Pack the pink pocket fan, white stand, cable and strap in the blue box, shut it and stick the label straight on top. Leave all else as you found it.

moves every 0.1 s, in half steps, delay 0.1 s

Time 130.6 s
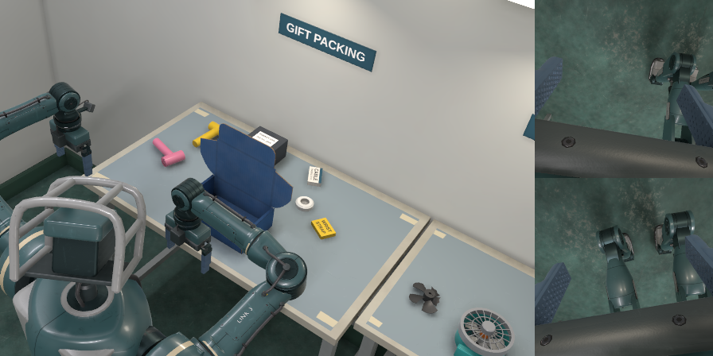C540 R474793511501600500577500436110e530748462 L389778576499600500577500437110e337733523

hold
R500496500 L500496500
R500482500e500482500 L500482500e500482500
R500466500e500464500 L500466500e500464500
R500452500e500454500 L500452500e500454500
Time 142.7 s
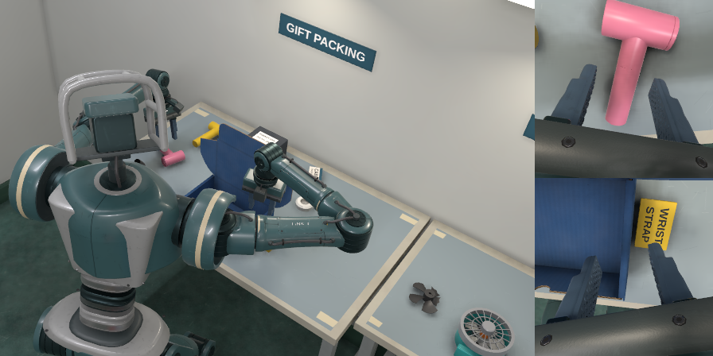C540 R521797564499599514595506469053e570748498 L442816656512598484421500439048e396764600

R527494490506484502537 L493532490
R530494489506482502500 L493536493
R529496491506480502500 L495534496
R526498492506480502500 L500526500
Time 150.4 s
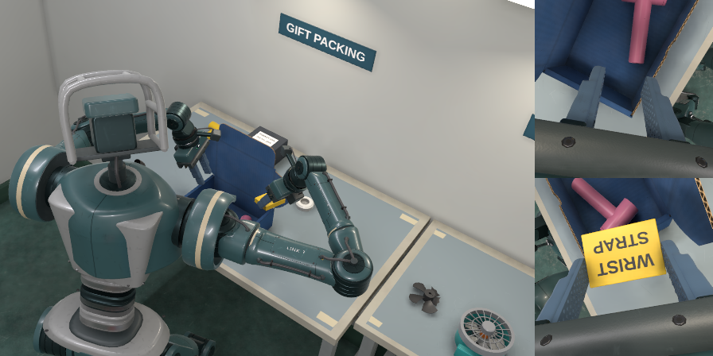C540 R525781559465587536580507560068e566748467 L478785582537593498464512407036e394768599

R424452551496532499500 L451432558500512493500
R419460555497534500500 L454430560498514496500
R417470556500534500500e500464630 L455430559497514498494e459450510
R418478559501534498500e484456634 L454428553494514501500e457432508
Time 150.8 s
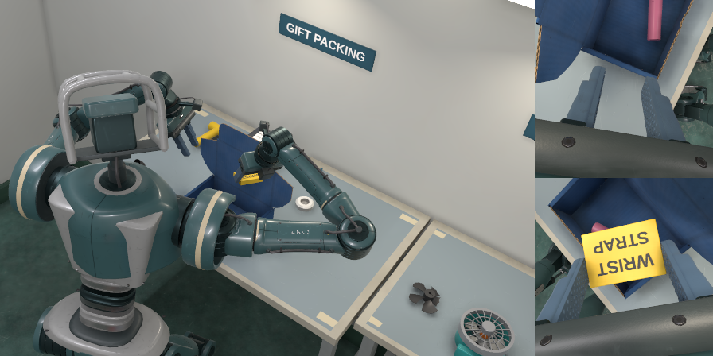C540 R508771570475588540592508540068e570745491 L468770595540591494456513411036e383763602

R422488557501536498500 L449426547492516504500e459416505
R431502551501536498500 L445424539489518509500e468408499
R442514542503536500500 L450434528489516512500e475416494
R455526534504538498500 L464452516490512510500e486434492
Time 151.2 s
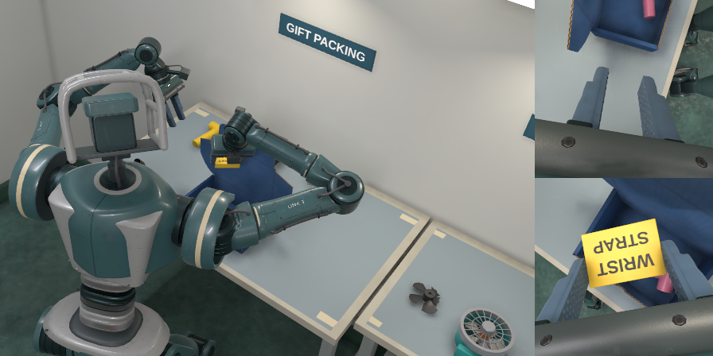C540 R491770583490588547599505512068e563734523 L455753605534592482444504417030e374741602

R467540528505538496500 L477472508494508508500e495460494
R479550522505538496500 Le500482497
R489562515507536497500
R499570509508536496500
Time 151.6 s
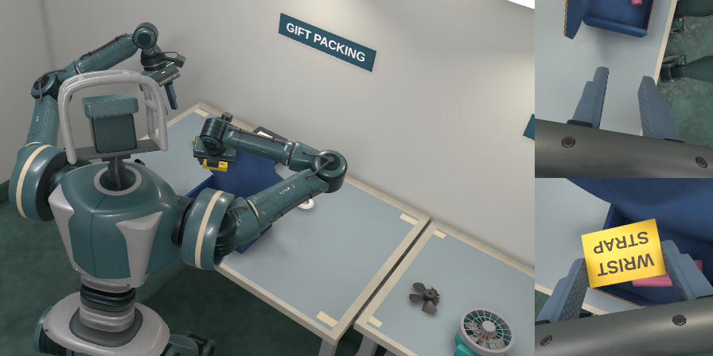C540 R486781588506586551599502485068e554735537 L452750606530593478441500419030e373736601

R508576503508536496500
R514580498508534496500 L500500500
R515574496506530495500
R512554497505522496500
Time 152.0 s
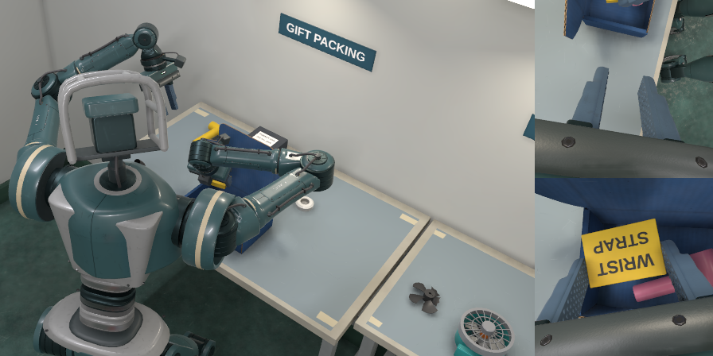C540 R488795588520583552593501463068e551741543 L452750606530593478441500419030e373736601

R508530496501512498500
R504512498500504500500
hold
hold
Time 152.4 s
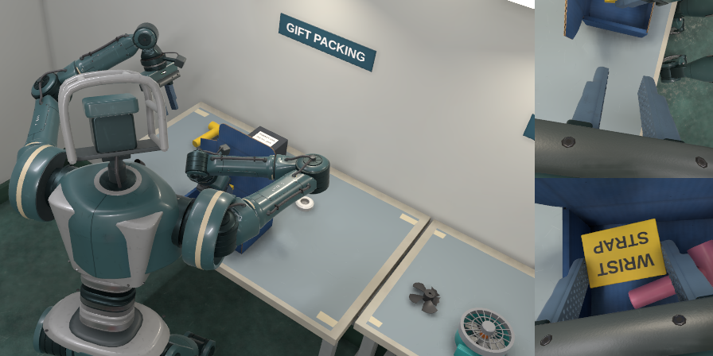C540 R489801588525582552590500456068e549746546 L452750606530593479441500419030e373736601

hold
R504510505
R507524510
R509542514e504516498
R511558515e501524498 Le500498500
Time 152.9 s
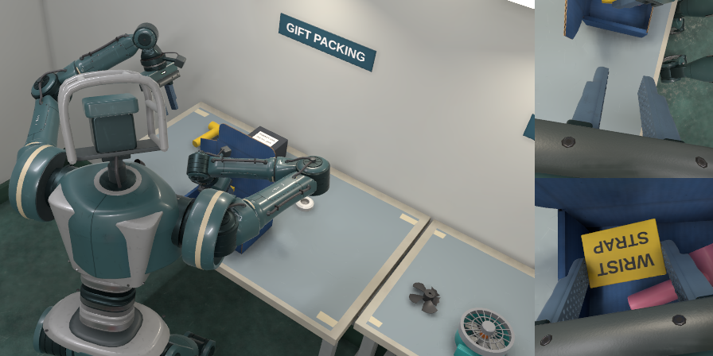C540 R491806589525582552590500456068e549748546 L452750606530593478441500419030e373736601

R509566511e501534498
R504566505e496534502
R499558502
R500548500
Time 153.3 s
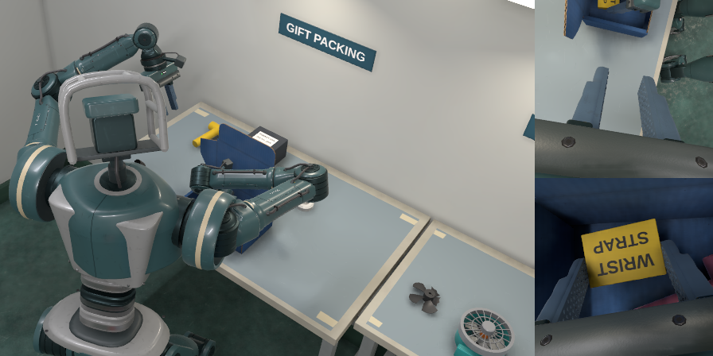C540 R492819591525582552590500456068e549755546 L452750606530593478441500419030e373736601

R500534500
R500518500
R500506500
R500502500500500500510
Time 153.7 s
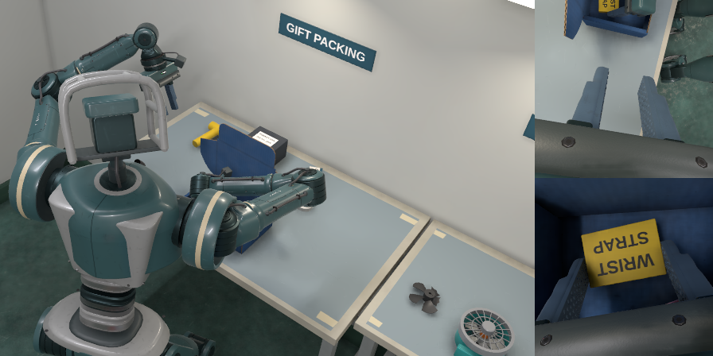C540 R492824591525582552590500457068e548758546 L452750606530593479441500419030e373736601

hold
hold
hold
R500498500
R500488500
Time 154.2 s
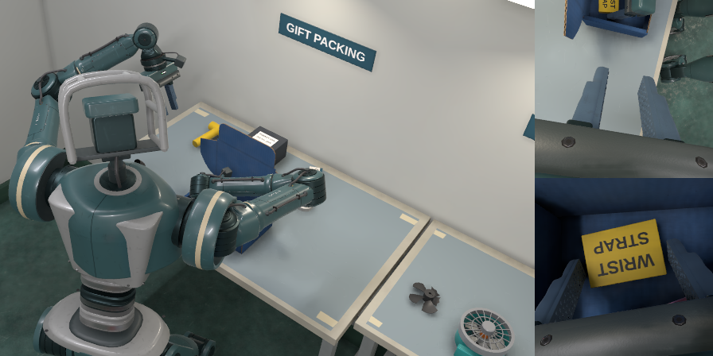C540 R492824591525582552590500456078e548758546 L452750606530593478441500419030e373736601

R500474500
R500454500
R501436498e508464496
R501420498e508450496
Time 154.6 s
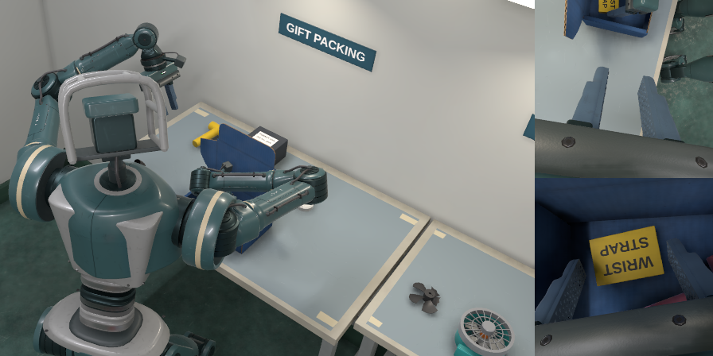C540 R492815591525582552590500456078e549753545 L452750606530593478441500419030e373736601

R504412498498500499490e509446491 Le500498500
R506404495497498500500e512442484
R507400493496496502500
R510396493496496502500
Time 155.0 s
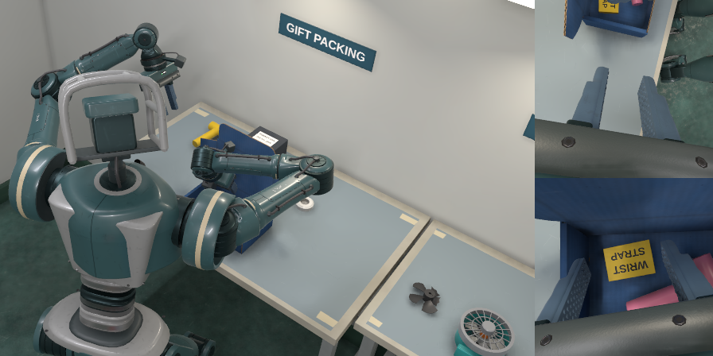C540 R493795590524583551591500458068e552741542 L452750606530593478441500419030e373736601

R511396491497496500500
R513394489496496499500
R514394491494496501500e509448470
R518392496494496501500e508448469
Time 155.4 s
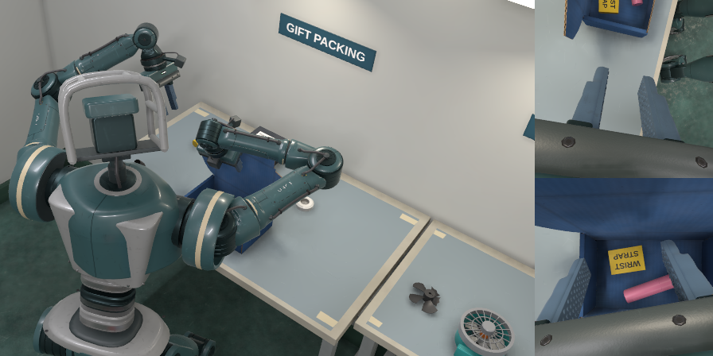C540 R496773588522585549592499461068e554731536 L452750606530593478441500419030e373736601

R524396498494494501500
R535408506493494503500
R545422516493494503500
R557446527493492503500
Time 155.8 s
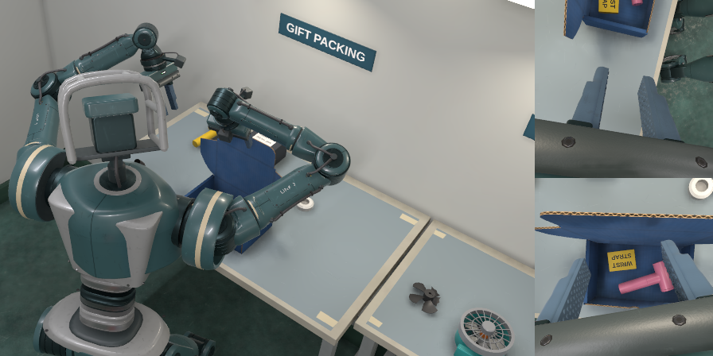C540 R501754589518587546593499464068e556725531 L452750606530593479441500419030e373736601

R566470538494492501500
R578498549494492501500
R583520555494490501500
R584536558496492502500e515528486
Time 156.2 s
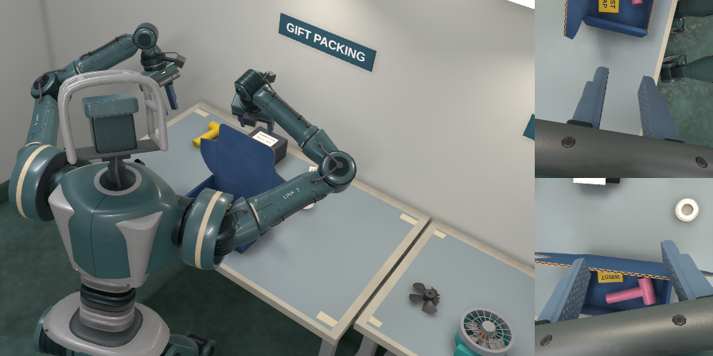C540 R516750597514589543595499470068e559727526 L452750606530593479441500419030e373736601

R581546559497492500500e511526491
R577552558497492500500e508524496
R573558555497492500500e505530504
R572564554497494500500e503530507
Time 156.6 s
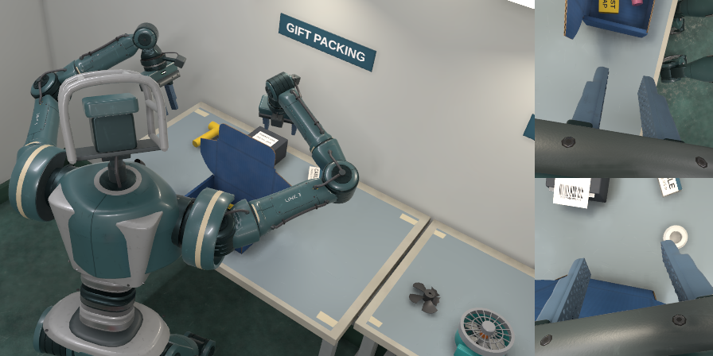C540 R533760609511591541597499476068e562733524 L452750606530593479441500419030e373736601

R567568554497494500500
R561572552497492500500
R558576549497492500500
R555582547500492500500
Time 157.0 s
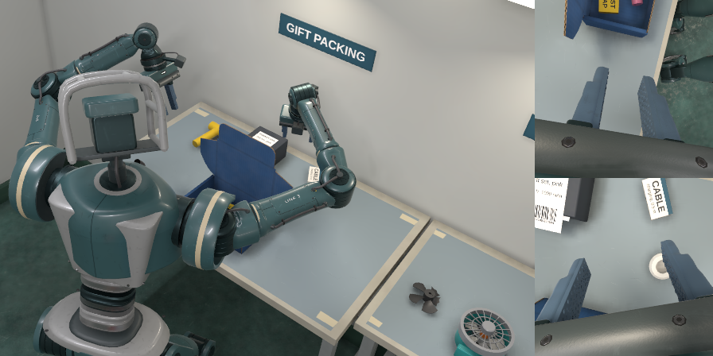C540 R549776621507592538598500482068e561741528 L452750606530593479441500419030e373736601

R552588545500492500500
R546592543500494500500
R541592542500494500500
R539594538500494500500e478536534
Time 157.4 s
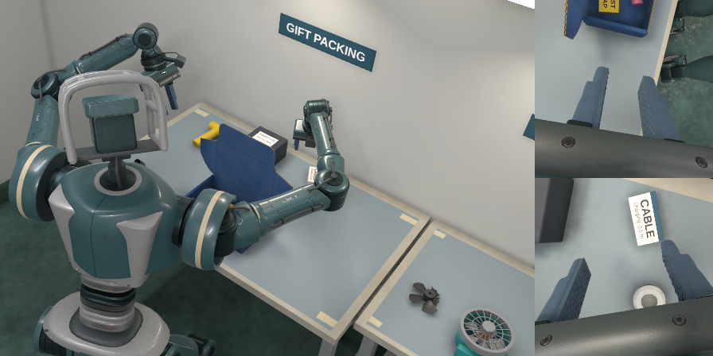C540 R560796630505593538599500487068e558749534 L452750606530593479441500419030e373736601

R536592536500494500500e473534537
R529590531500496500500e470536535
R523584526500496500500
R513562517
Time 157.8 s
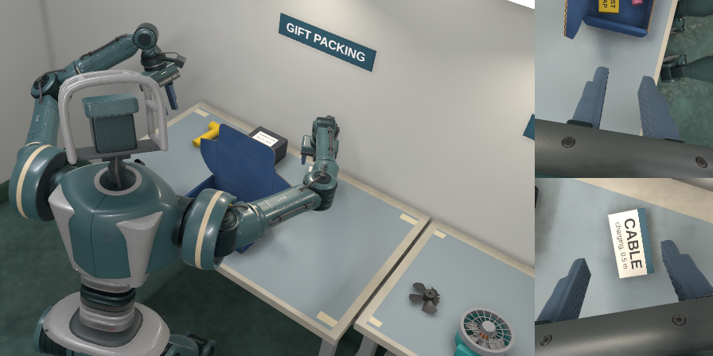C540 R567814636503593537600500491068e552757542 L452750606530593479441500419030e373736601

R504538508
R500516503
hold
hold
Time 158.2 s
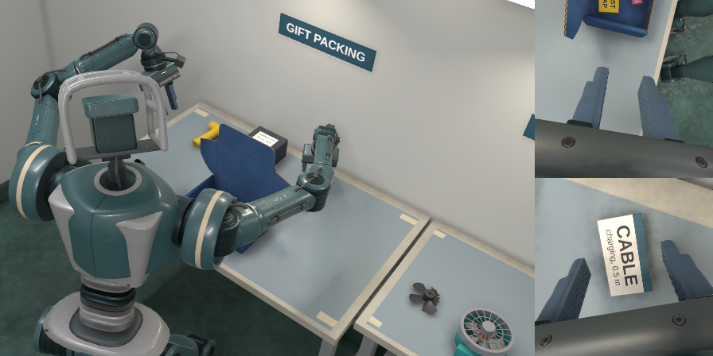C540 R568820637503593537600500491068e550759544 L452750606530593479441500419030e373736601

hold
R500506503500502500496
R501514506500506500500
R499524504500506500500
R499528504500506500500
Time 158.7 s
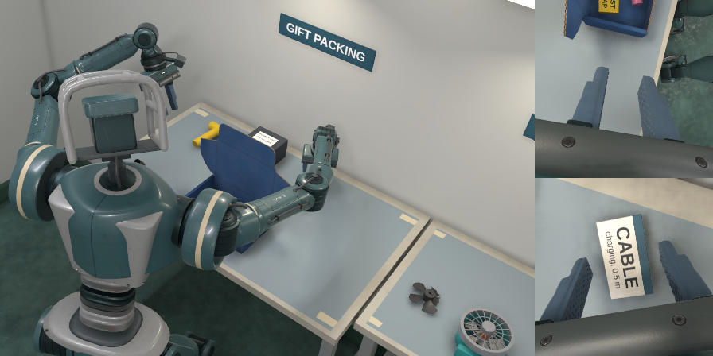C540 R568821638505593537599500489064e549761545 L452750606530593478441500419030e373736601

R500524503
R500514503
R500506500
hold
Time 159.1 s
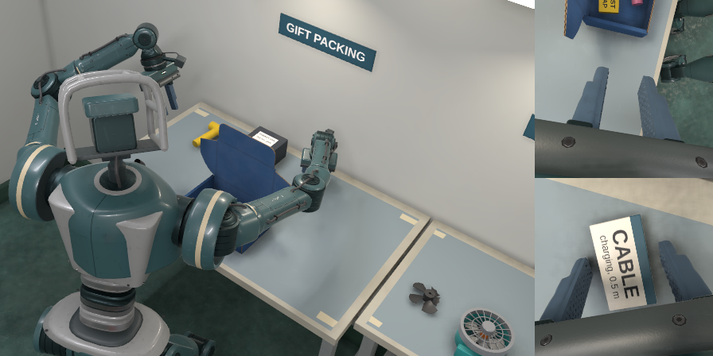C540 R568826639505593537599500487064e547762546 L452750606530593478441500419030e373736601

hold
R500500500500500500476
hold
hold
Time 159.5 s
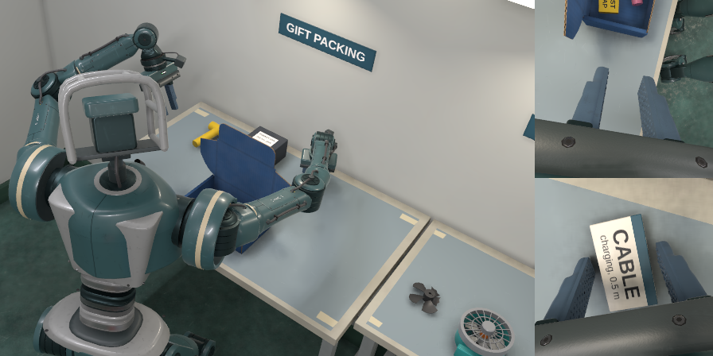C540 R568826639505593537599500487050e547762546 L452750606530593478441500419030e373736601

hold
hold
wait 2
R500492500
R500480500
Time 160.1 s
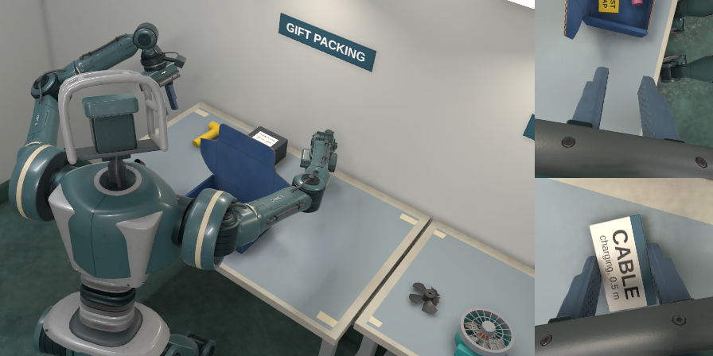C540 R568826639505593537599500487044e547762546 L452750606530593478441500419030e373736601

R500460500
R497444498
R488430489500502500500
R476420478500504500500e534456470
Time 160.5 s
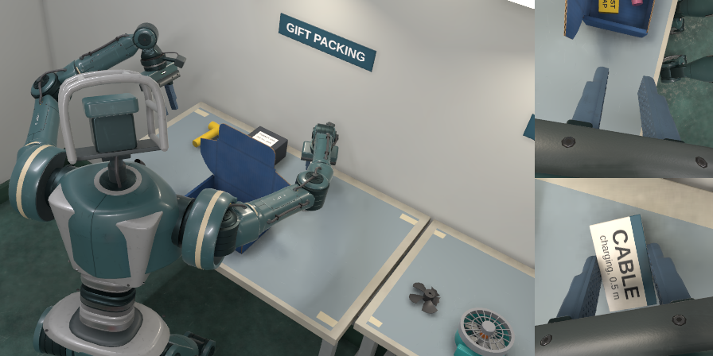C540 R567814638506593538599500486044e551757543 L452750606530593478441500419030e373736601

R468414469499504502500
R463412469499504502500
R462410467499504502500
R459408465500504503500
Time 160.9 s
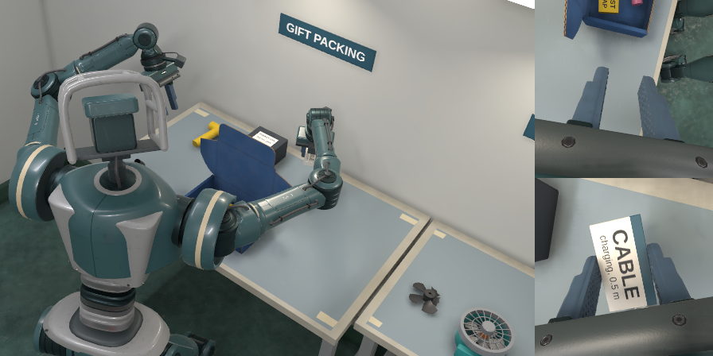C540 R559796631506593537599500483044e557748536 L452750606530593478441500419030e373736601

R458406462500506503500
R458408462499506502500e510456480
R455410463500506500500
R450412459500506500500
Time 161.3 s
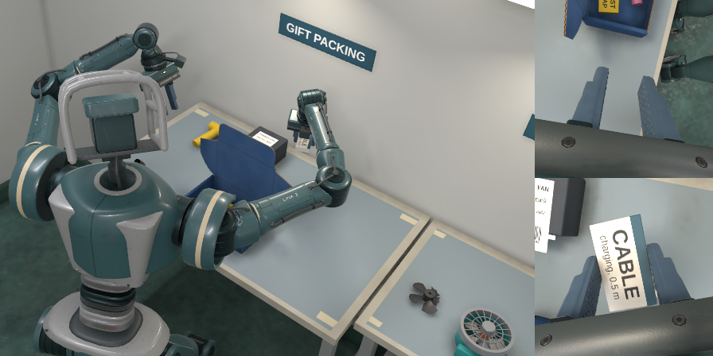C540 R550776623507592538598501478044e560740530 L452750606530593478441500419030e373736601

R448416455499506502500
R445422453499506502500
R439430448499506502500
R434436445499508502500
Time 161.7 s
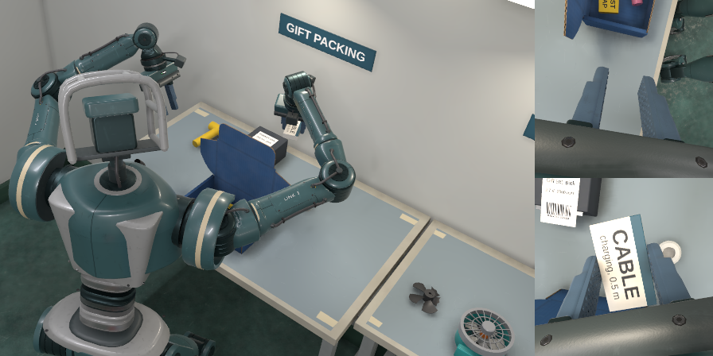C540 R538759613509592537596502474044e560734527 L452750606530593478441500419030e373736601

R429444441499508502500e497468490
R428452438500508500500e495464489
R425462436500508500500
R422472434499508502500
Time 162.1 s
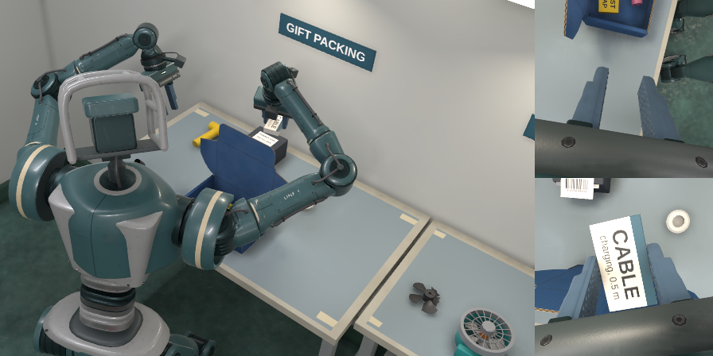C540 R523749600511592537595502468044e560727525 L452750606530593478441500419030e373736601

R418482433499510502500
R416494435497510500500
R419512441497510500500
R425532453499510502500
